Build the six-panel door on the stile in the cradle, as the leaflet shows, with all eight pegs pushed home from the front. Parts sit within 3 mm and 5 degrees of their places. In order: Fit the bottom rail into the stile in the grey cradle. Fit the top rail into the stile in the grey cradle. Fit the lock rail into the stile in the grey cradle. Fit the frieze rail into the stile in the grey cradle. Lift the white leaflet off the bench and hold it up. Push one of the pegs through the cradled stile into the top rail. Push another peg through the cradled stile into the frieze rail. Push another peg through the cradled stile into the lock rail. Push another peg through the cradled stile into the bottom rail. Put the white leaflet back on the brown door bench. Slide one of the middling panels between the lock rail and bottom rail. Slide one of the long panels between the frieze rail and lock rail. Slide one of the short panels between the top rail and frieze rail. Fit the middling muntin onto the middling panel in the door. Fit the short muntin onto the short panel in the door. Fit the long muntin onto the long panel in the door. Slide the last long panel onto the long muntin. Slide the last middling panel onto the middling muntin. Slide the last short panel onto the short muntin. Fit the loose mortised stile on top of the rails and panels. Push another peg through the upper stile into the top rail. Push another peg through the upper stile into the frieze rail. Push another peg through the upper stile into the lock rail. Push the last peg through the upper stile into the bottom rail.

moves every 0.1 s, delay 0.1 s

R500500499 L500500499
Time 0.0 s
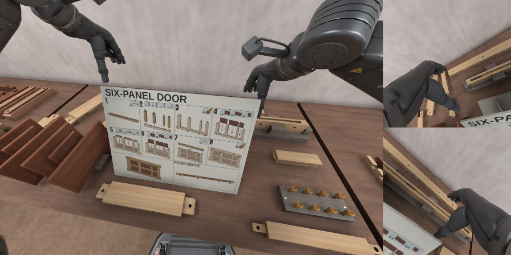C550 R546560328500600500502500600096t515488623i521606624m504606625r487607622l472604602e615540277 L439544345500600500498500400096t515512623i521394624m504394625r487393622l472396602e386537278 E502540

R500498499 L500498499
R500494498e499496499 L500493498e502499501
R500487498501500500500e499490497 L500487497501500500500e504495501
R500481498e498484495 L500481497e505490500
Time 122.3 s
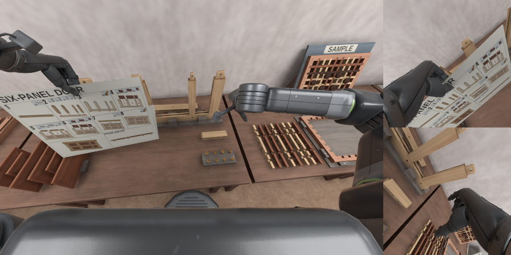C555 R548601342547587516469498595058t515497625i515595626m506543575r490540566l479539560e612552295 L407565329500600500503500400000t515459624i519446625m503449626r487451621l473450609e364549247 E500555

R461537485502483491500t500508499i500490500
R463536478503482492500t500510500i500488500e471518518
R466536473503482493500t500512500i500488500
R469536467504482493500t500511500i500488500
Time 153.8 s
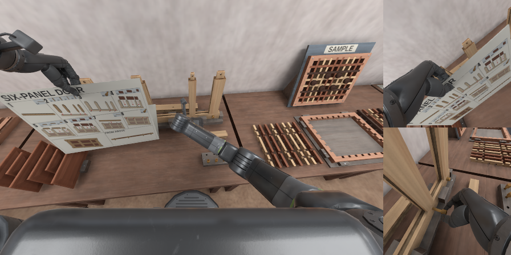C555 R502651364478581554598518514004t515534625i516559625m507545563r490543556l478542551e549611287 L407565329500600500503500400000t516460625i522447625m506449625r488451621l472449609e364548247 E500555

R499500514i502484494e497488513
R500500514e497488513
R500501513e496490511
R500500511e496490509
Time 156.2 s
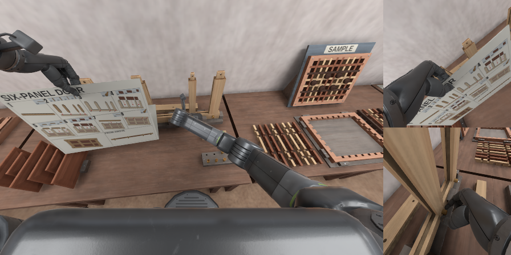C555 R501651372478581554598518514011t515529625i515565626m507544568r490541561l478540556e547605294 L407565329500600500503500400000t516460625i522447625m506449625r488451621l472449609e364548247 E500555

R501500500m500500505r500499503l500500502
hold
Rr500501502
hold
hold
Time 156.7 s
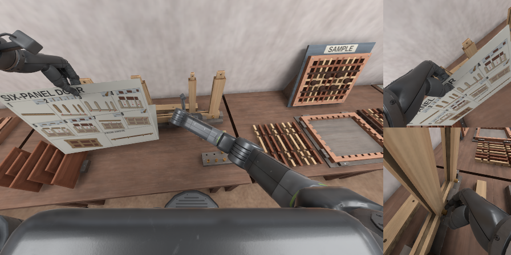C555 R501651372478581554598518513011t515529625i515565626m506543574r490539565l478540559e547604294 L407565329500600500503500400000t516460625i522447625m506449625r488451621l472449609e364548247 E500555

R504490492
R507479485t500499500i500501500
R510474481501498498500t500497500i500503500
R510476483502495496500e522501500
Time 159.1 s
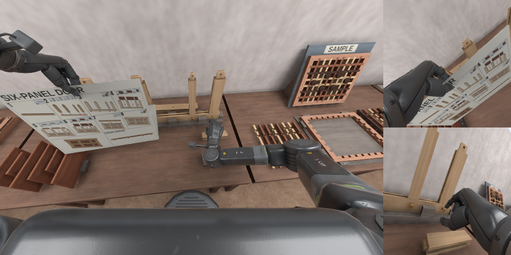C555 R523643353491567574534432565015t515526625i515568626m506544574r490540566l478540559e591598290 L407565329500600500503500400000t516460625i522446625m506449625r488451621l472449609e364548247 E500555

R506501487507490485500
R505501486506489485500
R504500486505490484500e509490501
R503500485505490484500e508490502
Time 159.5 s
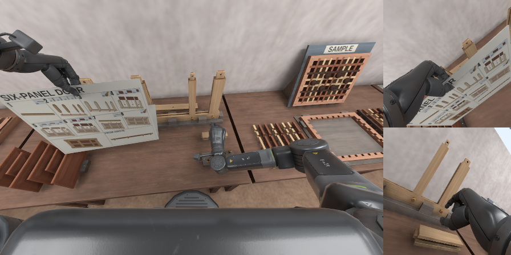C555 R526643347494561579505421561015t515526625i515568626m506544574r490540566l478540559e595596289 L407565329500600500503500400000t516460625i522446625m506449625r488451621l472449609e364548247 E500555

R503499485506490484500e508491501
R503500484506490485500e509492500
R502499484505490484500
R501499483504490484500
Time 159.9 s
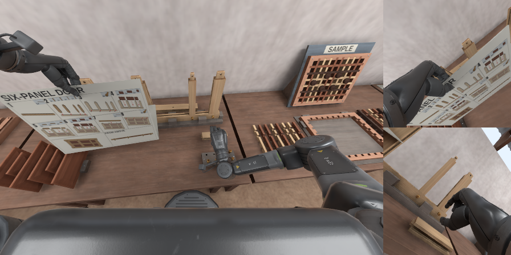C555 R527642341496555583478418553015t515526625i515568626m506544574r490540566l478540559e599592290 L407565329500600500503500400000t516460625i522446625m506449625r488451621l472449609e364548247 E500555

R501498483504491484500e511494496
R501498482505491484500e513496492
R500498482505490484500e513495492
R499497482504490484500e513494492
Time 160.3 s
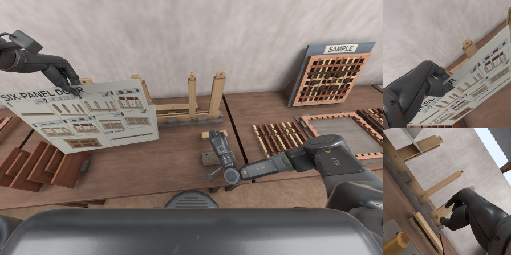C555 R527641334497550586453423543015t515526625i515568626m506544574r490540566l478540559e603590288 L407565329500600500503500400000t516460625i522446625m506449625r488451621l472449609e364548247 E500555

R499497482504490483500e515495489
R499497481503491483500e516496487
R498497481503490484500e515495487
R498496481503490484500e513493490
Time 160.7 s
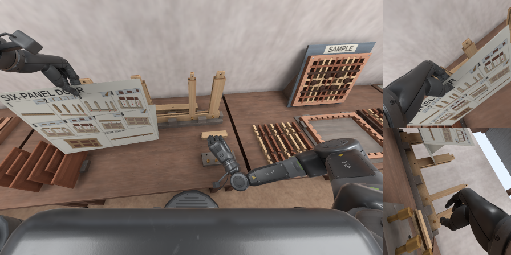C555 R526639326497547588431435532015t515526625i515568626m506544574r490540566l478540559e609588284 L407565329500600500503500400000t516460625i522446625m506449625r488451621l472449609e364548247 E500555

R498496481503490484500e512492491
R497496481503490483500e512493490
R496496481502490484500e511493491
R496496481502490484500e510493492
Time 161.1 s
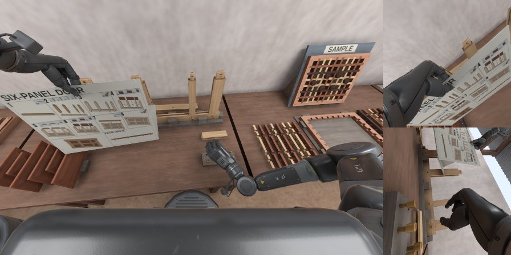C555 R525637319495543590414453518015t515526625i515568626m506544574r490540566l478540559e614585280 L407565329500600500503500400000t516460625i522446625m506449625r488451621l472449609e364548247 E500555

R496496481502490483500e510494491
R496496481502490483500
R496497482501490483500e507494494
R495497483501490483500e506494495
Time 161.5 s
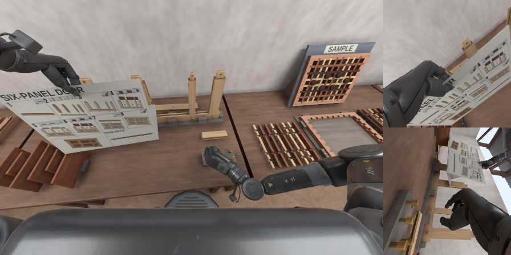C555 R523635311493542590403474504015t515526625i515568626m506544574r490540566l478540559e618582277 L407565329500600500503500400000t516460625i522446625m506449625r488451621l472449609e364548247 E500555

R496499485500490483500
R497503488500491485500
R498516493500493489500
R499527498500496494500
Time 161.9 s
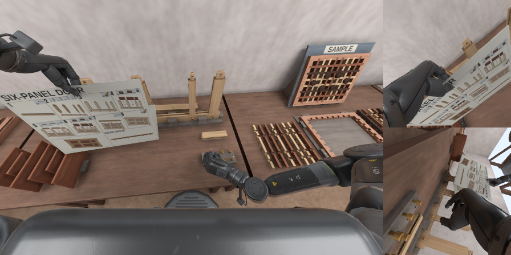C555 R521636305490543590400497491015t515526625i515568626m506544574r490540566l478540559e620580277 L407565329500600500503500400000t516460625i522446625m506449625r488451621l472449609e364548247 E500555

R500523500
R501510500
hold
hold
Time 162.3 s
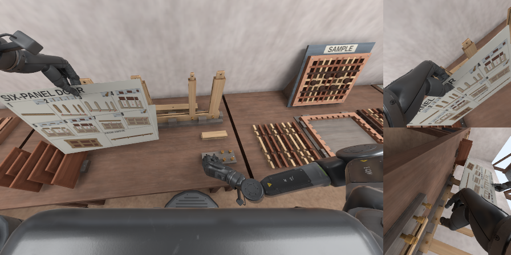C555 R521643305490544589401500489015t515526625i515568626m506544574r490540566l478540559e618583277 L407565329500600500503500400000t516460625i522446625m506449625r488451621l472449609e364548247 E500555

hold
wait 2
R500508499
R500516499
R500524499e492512502
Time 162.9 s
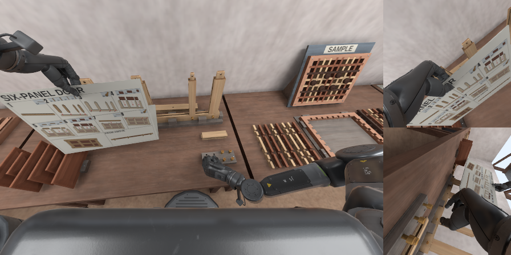C555 R521644305490544589401500489015t515526625i515568626m506544574r490540566l478540559e618583277 L407565329500600500503500400000t516460625i522446625m506449625r488451621l472449609e364548247 E500555

R501525500e491512502
R501523500e492511501
R501518500e494508500
R500510500
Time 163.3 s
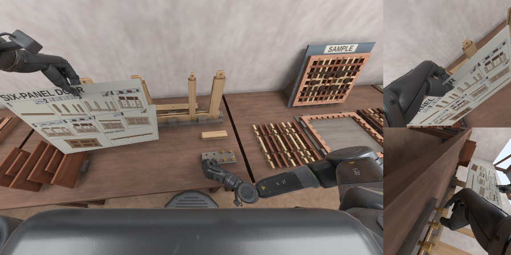C555 R521652305490544589401500489015t515526625i515568626m506544574r490540566l478540559e615587278 L407565329500600500503500400000t516460625i522446625m506449625r488451621l472449609e364548247 E500555

R500504500
hold
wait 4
R501501500500501501500
Rt501504500i500495500
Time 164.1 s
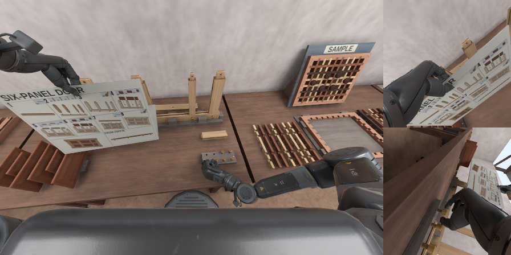C555 R521655305490544589401500489015t515526625i515568626m506544574r490540566l478540559e614589278 L407565329500600500503500400000t516460625i522446625m506449625r488451621l472449609e364548247 E500555

R501501499t500507500i500493500
Ri500493500
Rt500505500i501492500 Lt500474488m499510495
Rt500505500i501493500
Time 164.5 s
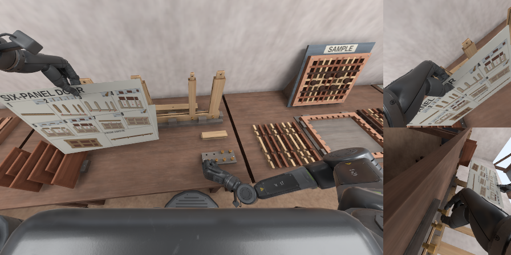C555 R521655305490544589401499490006t515532625i515561626m506544574r490540566l478540559e614589277 L407565329500600500503500400000t516460625i522446625m506449625r488451621l472449609e364548247 E500555

Rt500501500i500496499
Rt501505498i501493497m500500499 Lm500508495
Rt501510497i502489496m500500497r500500497l501500498
Ri502491497
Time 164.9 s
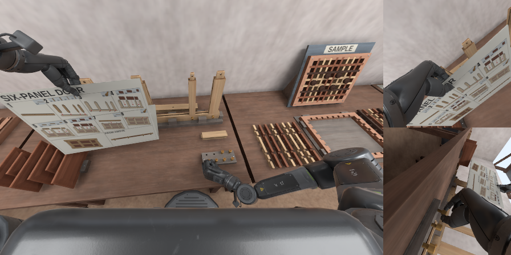C555 R521655305490544589401499490004t515532625i516558626m506544574r490540565l478540559e614589277 L407565329500600500503500400000t516460625i522446625m505449626r488450621l472449609e364548247 E500555

Rm500500497r500500497l501500497
Ri501491497m500500497r500500497
Rm500500497l500500498
Rm500500497r500500497l500500498
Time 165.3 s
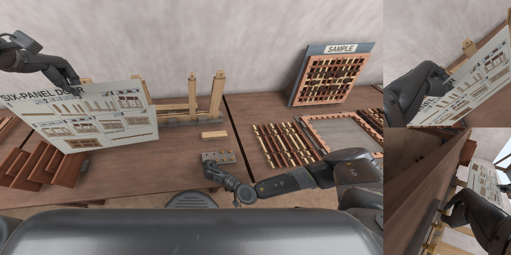C555 R521655305490544589401499490003t515533625i516558626m506544570r491540562l479540556e614589277 L407565329500600500503500400000t516459625i522446625m505448625r488450621l472449609e364548247 E500555

hold
Rm500500497r499500497l500501498
hold
R501498500m500500497r500501498l500501498
R501493500
